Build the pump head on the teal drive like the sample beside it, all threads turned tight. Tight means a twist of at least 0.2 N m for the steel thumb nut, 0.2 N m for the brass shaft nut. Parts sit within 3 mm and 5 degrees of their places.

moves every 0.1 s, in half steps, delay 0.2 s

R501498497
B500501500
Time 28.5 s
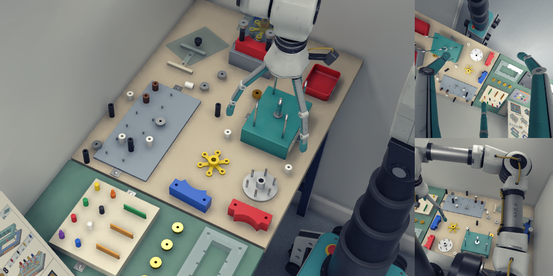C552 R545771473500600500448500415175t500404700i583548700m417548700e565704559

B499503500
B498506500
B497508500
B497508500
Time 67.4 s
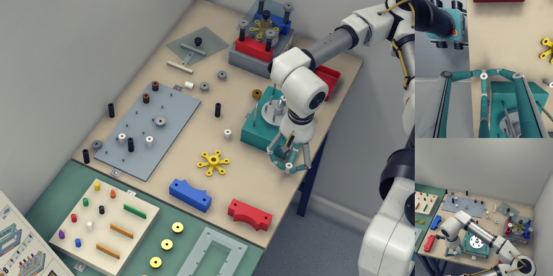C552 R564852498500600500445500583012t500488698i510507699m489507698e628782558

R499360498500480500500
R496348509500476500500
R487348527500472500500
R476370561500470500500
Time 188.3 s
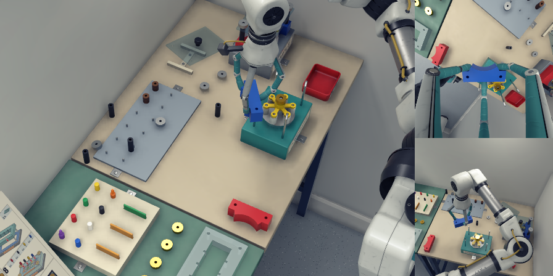C552 R540809518500600500532500595055t500459699i536521699m483511698e614762555

R601490609502398499500
R597494605502410499500
R580502586502428499500
R557514560502450499500
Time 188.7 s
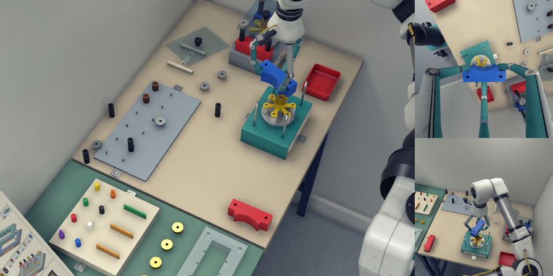C552 R556808536500600499473501596055t500459699i536521699m483511698e634768557

R533520532502468499500
R514514513
hold
hold
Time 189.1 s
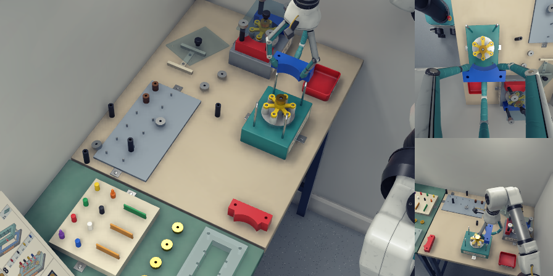C552 R565810546500600500449500586055t500459699i536521699m483511698e646771556

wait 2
R502504495498502501500
R502512495
R503518494
R503518496498502501500
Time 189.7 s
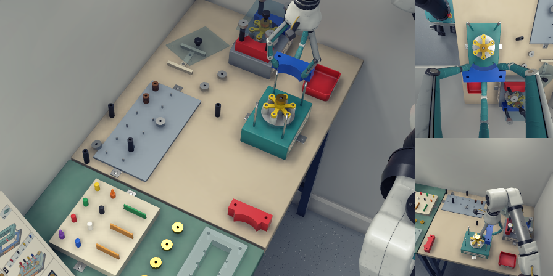C552 R566812547500600500446500584055t500459699i536521699m483511698e647772555

R501516497
R501514497
Ri482484495m510493497
hold
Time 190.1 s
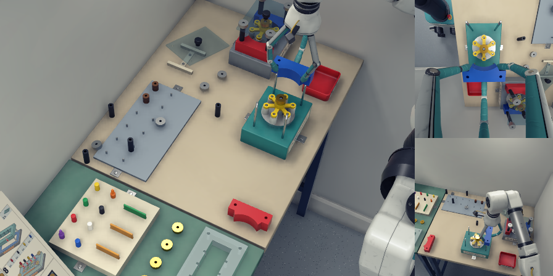C552 R566815546499600499447501585055t500459699i536521699m483511698e649773555

hold
hold
R501516497
R501538497e519506497
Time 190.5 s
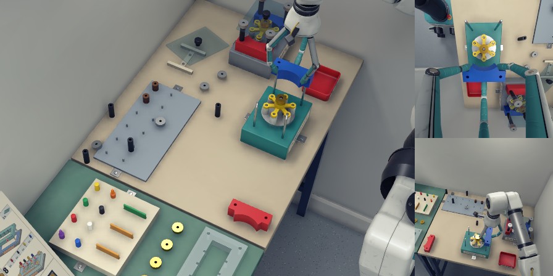C552 R566816546499600499447501585055t500459699i536521699m483510698e649774555

R501562497
R501574497
R501580497
R501580497
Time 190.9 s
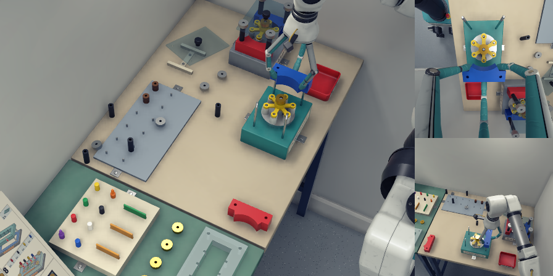C552 R566823546499600499447501585055t500459699i536521699m483510698e651774555

R501568497
R502552495
R501530497
hold
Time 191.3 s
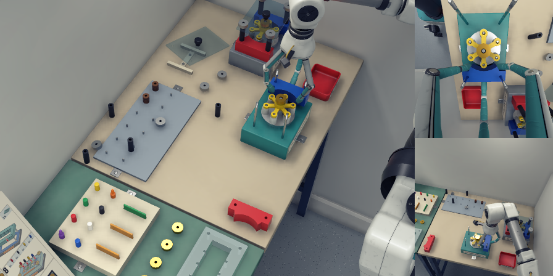C552 R566835546500600499447501585055t500459699i536521699m483510698e653777554

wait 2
Rt500512498i486488497m508496498
Rt500504499i495496499m503498499
Rt500499500i501500500m499500500
Rt500499500i501500500m499501500
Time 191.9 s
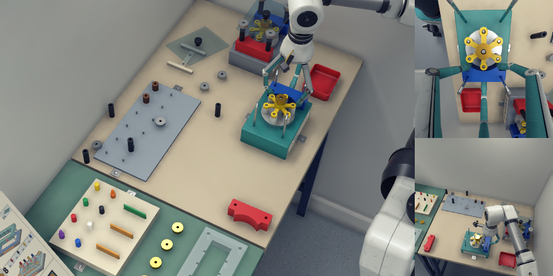C552 R566839546499600499447501585057t500458699i537521699m483510698e654778554

Rt500499500i501501500m498501500
Rt500498500i502501500m498501500
R500498496t500494500i505503500m493504500
Rt500489500i509505500m483510501
Rt500488500i510505500m476513501
Rt500494501i506503500m481511501
Rt500500501i501500500m489506500
